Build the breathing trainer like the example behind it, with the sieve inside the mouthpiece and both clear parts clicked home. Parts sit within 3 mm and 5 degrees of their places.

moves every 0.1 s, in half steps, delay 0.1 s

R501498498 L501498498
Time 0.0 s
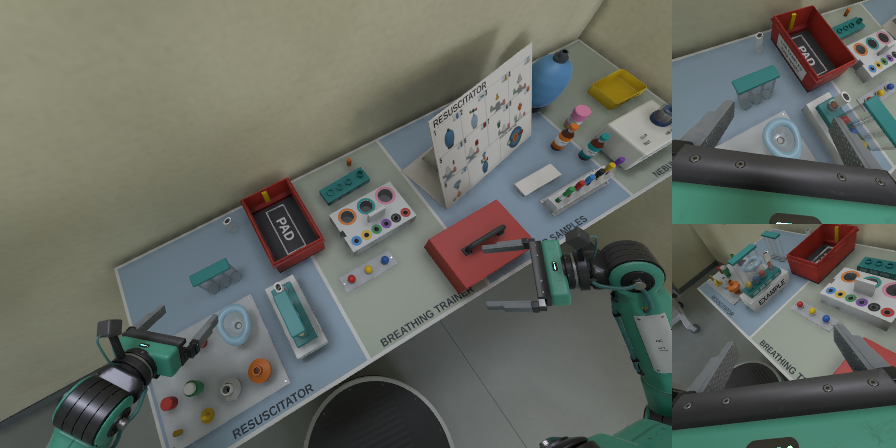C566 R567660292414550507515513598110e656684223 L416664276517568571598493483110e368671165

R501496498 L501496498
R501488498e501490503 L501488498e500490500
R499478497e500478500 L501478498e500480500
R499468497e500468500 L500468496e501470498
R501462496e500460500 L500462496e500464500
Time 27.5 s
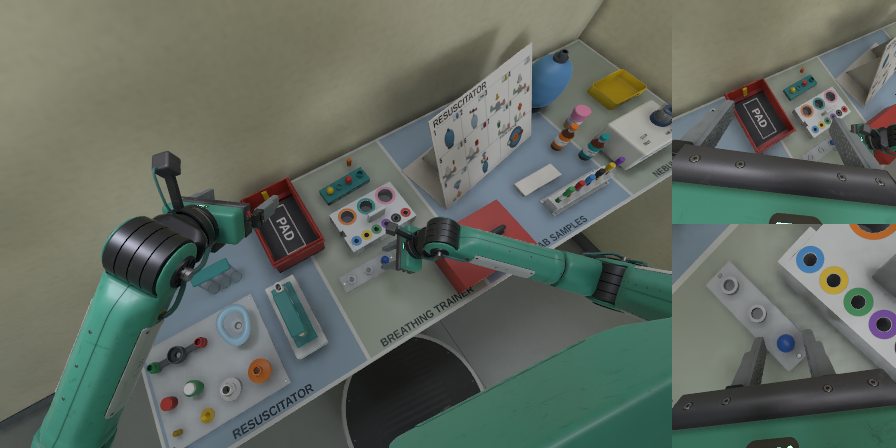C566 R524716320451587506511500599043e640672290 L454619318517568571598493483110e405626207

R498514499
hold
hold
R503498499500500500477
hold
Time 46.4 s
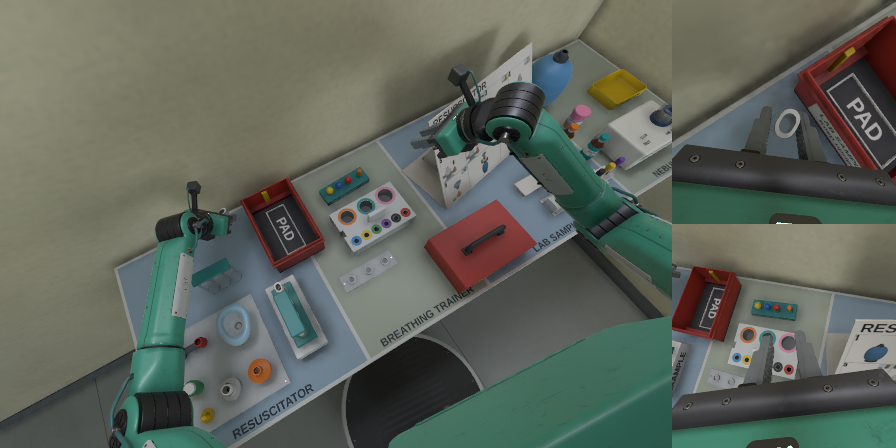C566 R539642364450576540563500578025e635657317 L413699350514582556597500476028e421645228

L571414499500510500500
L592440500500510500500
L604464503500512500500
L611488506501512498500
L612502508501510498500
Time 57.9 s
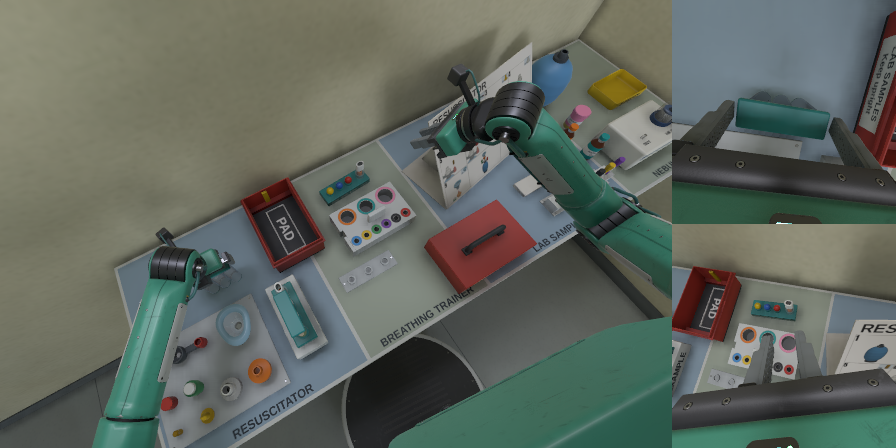C566 R539642364450577540563500578025e635657317 L409697307488597522587500549110e414641202

hold
hold
hold
L503498499500500500487
hold
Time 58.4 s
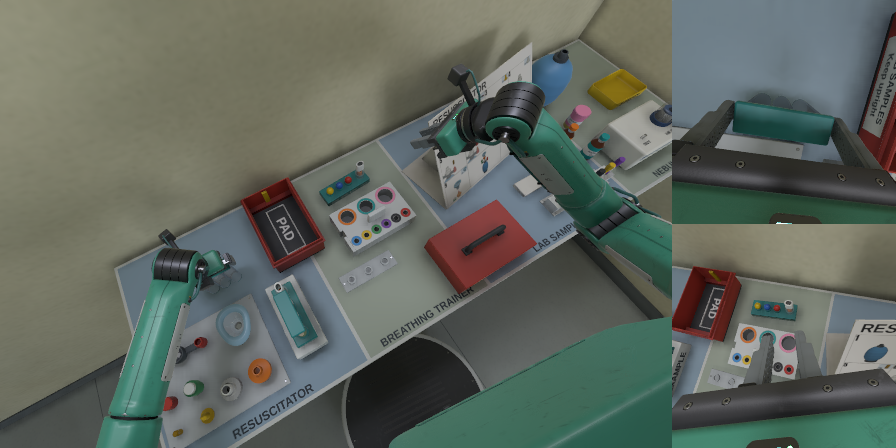C566 R539642364450577540563500578025e635657317 L408699307487597522587500549110e414641202

hold
hold
L501498498500500500495
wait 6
L501484498
L503468499
L507444505e495494509
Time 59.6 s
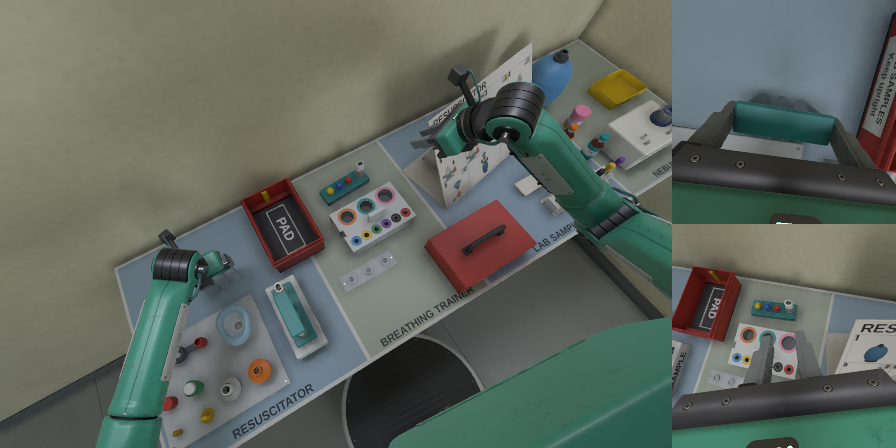C566 R539642364450577540563500578025e635657317 L408699307487597522587500549101e414641202

L515426512
L525414529500498500500
L534412545
L548422561500498500500
L557434571500498500500
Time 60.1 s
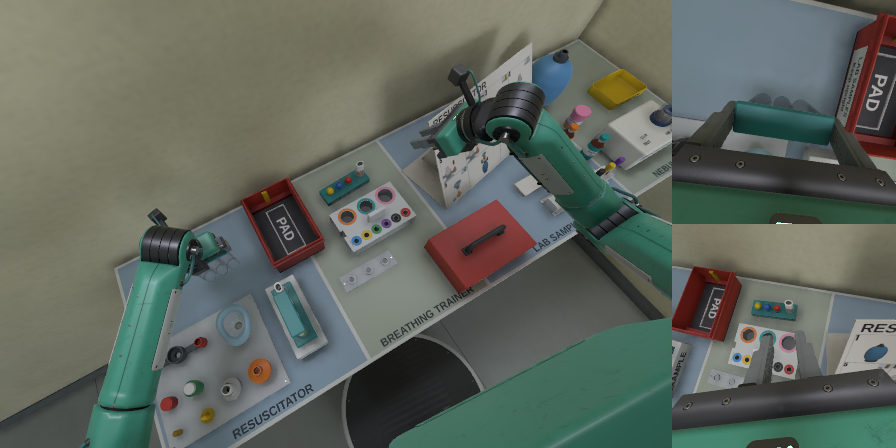C566 R539642364450577540563500578025e635657317 L413680313487597522587500550101e413639209

L562448579
L564460584502498501500
L566470585502498501500
L571476584500498500500
L574482581500498500500e542492599
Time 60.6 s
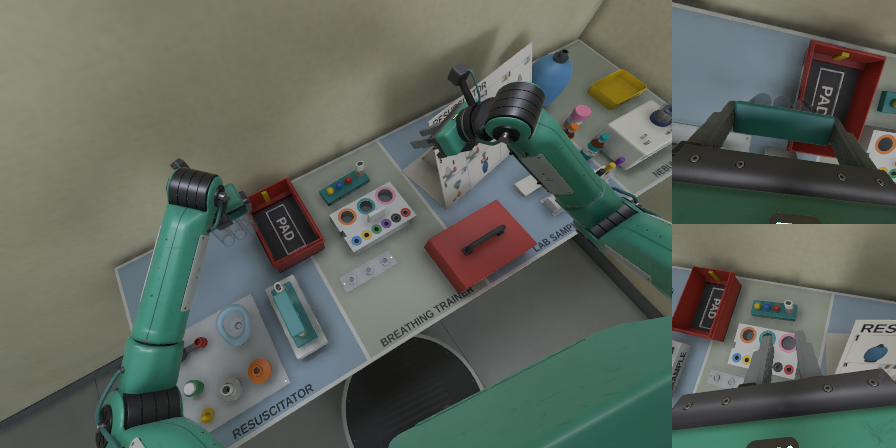C566 R539642364450577540563500578025e635657317 L428668334487597522586500551101e419640234

L577486580502498501500e538482591
L581490575502498501500e544484587
L585494570e544478583
L591502564501498498500e544476576
L593506559
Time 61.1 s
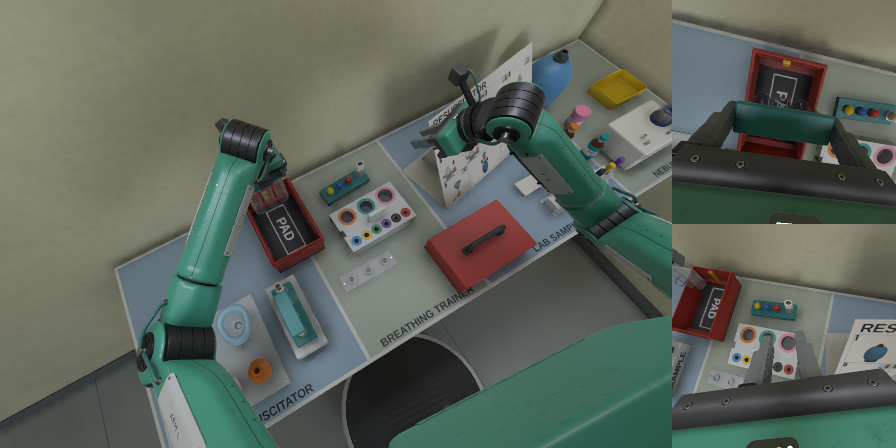C566 R539642364450577540563500578025e635657317 L449665355486597521585501553101e430637257

L597512549502498501500
L601516544502498501500
L601524538e558488556
L600528535500498500500e559486552
L589530531
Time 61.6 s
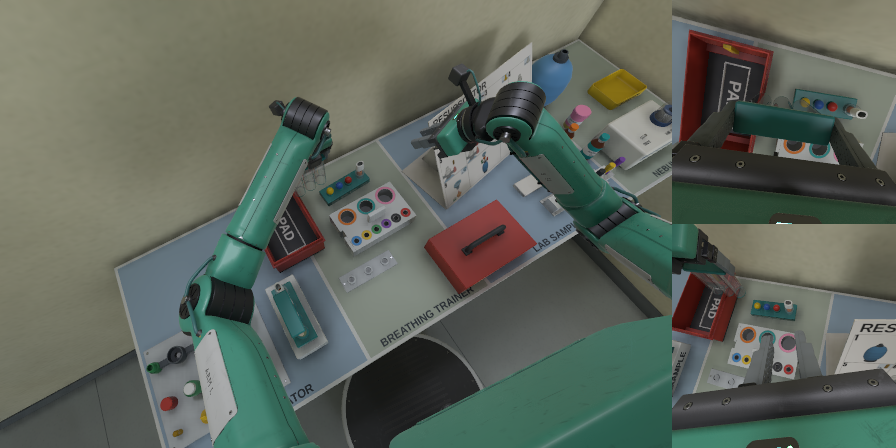C566 R539642364450576540563500578025e635657317 L474670369485597521584501554101e445634274

L579534528
L558536522501500498500
L539534515
L521528508
L507520503
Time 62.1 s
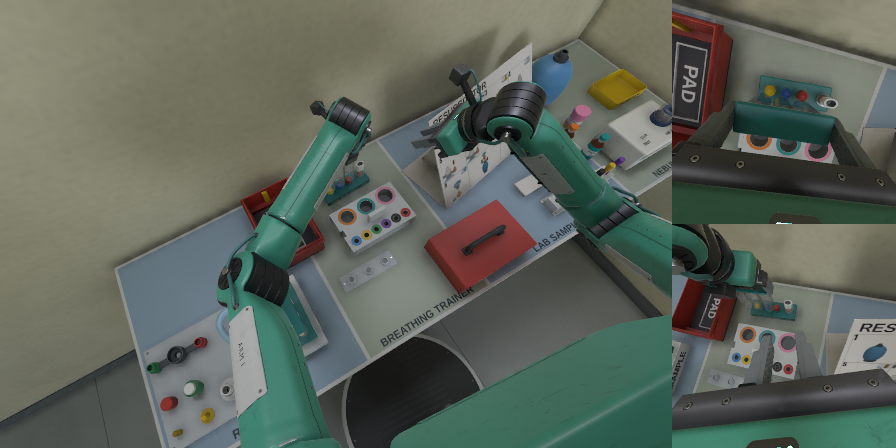C566 R539642364450576540563500578025e635657317 L492679377485597520583501555101e459634282

L501510498
hold
hold
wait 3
L497496497
hold
